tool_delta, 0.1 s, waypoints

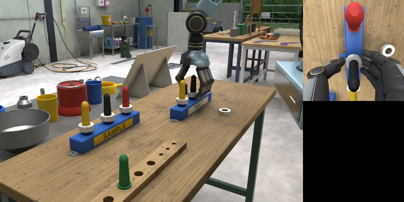R 173 347 1174, 0 100 0, 82 0 -57, 47, tips 0 -37 176, 30 34 178, 0 34 178, -30 34 178. Base. Camera 425, 0 31 95, 100 0 0

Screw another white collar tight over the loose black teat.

R500499500500500501480t500512500i500489500m500501500r500489500 B499500501
